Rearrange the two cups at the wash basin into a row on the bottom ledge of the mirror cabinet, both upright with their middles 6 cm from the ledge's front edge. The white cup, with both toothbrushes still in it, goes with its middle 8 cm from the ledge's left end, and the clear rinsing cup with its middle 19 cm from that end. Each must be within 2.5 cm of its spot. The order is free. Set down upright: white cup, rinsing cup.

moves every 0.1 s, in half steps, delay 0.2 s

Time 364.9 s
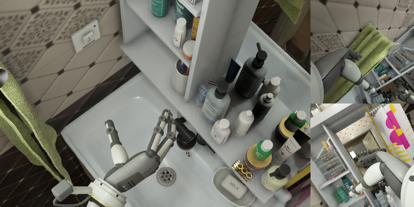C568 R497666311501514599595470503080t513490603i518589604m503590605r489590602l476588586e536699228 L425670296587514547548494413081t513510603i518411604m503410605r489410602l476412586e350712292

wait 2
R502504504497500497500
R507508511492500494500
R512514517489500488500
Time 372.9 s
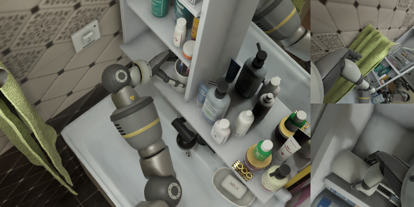C568 R526761381591535477522507597058t516504605i518576606m503575605r489572602l477573592e511772302 L425670296587514547548494413081t513510603i518411604m503410605r489410602l476412586e350712292

R500498500t497529496i500486500r501496500l500501500
hold
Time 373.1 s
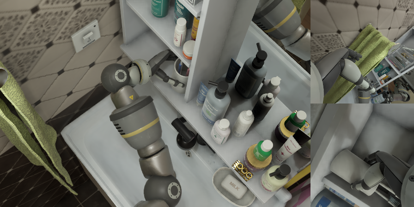C568 R526760381591535477522507597058t516504605i518576606m503575605r489572602l477573592e511771302 L425670296587514547548494413081t513510603i518411604m503410605r489410602l476412586e350712292

Rt496529496
R493500505500498500500
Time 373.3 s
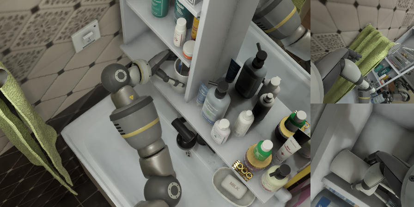C568 R526760381591535477522507597058t515504605i518576606m503575605r490573602l477574592e511771302 L425670296587514547548494413081t513510603i518411604m503410605r489410602l476412586e350712292

R487500510500492500500
R476498519500482500500
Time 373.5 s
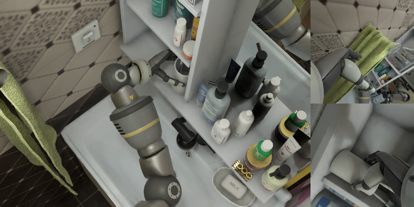C568 R526760381591535477522507597058t514504605i518576606m503575605r490573602l477575592e511771302 L425670296587514547548494413081t513510603i518411604m503410605r489410602l476412586e350712292

R470498527500476500500
R469498528500470500500
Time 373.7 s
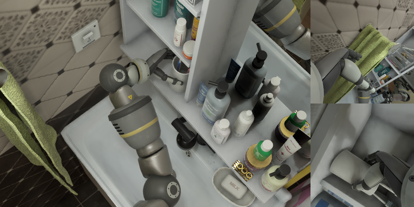C568 R524760383592535481517507598059t513504605i518576606m503575605r490573602l477575592e510771303 L425670296587514547548494413081t513510603i518411604m503410605r489410602l476412586e350712292

R471500525500466500500
R476500522500464500500e520500485
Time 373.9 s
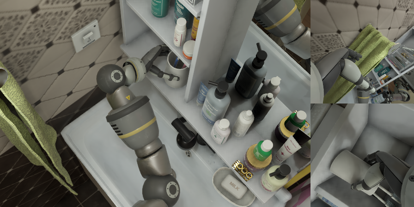C568 R521760386593535491507507600059t513504605i518576606m503575605r490573602l477575592e510772303 L425670296587514547548494413081t513510603i518411604m503410605r489410602l476412586e350712292

R481500520500466500500e524498484
R483500520500466500500t498528496l501498500
